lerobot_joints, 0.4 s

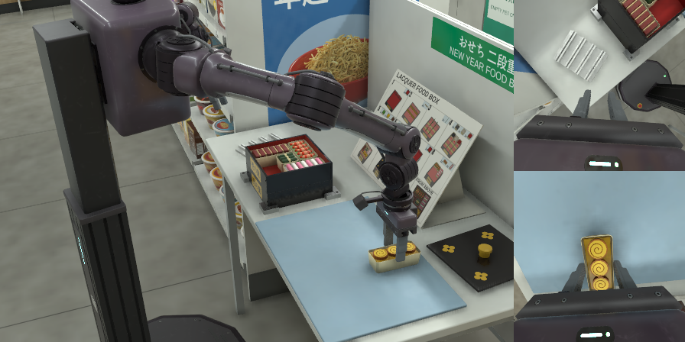R joints 84 63 -120 78 -55 4 120, 456 -451 52, 0 0 -100, 22 98 0, 52. L joints 90 89 -107 127 -58 -4 -112, 374 289 177, 19 -27 -95, -82 -57 0, 31. Torso joints 784. Base. Camera -360 -1399 980, 39 78 -50, 88 -48 -6
{"right_j1.pos": 84.4, "right_j2.pos": 63.0, "right_j3.pos": -120.4, "right_j4.pos": 78.5, "right_j5.pos": -54.7, "right_j6.pos": 4.0, "right_j7.pos": 120.0, "right_grip.pos": 47, "left_j1.pos": 89.9, "left_j2.pos": 89.4, "left_j3.pos": -107.5, "left_j4.pos": 126.6, "left_j5.pos": -57.6, "left_j6.pos": -3.8, "left_j7.pos": -111.6, "left_grip.pos": 28, "t1.pos": 784.3, "forward.pos": 0.0, "left.pos": 0.0, "turn_left.pos": 0.0}

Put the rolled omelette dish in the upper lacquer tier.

{"right_j1.pos": 86.2, "right_j2.pos": 64.3, "right_j3.pos": -119.7, "right_j4.pos": 80.1, "right_j5.pos": -57.0, "right_j6.pos": 3.7, "right_j7.pos": 119.9, "right_grip.pos": 46, "left_j1.pos": 89.9, "left_j2.pos": 89.4, "left_j3.pos": -107.5, "left_j4.pos": 126.6, "left_j5.pos": -57.6, "left_j6.pos": -3.8, "left_j7.pos": -111.6, "left_grip.pos": 28, "t1.pos": 784.3, "forward.pos": -0.1, "left.pos": -0.2, "turn_left.pos": 0.0}
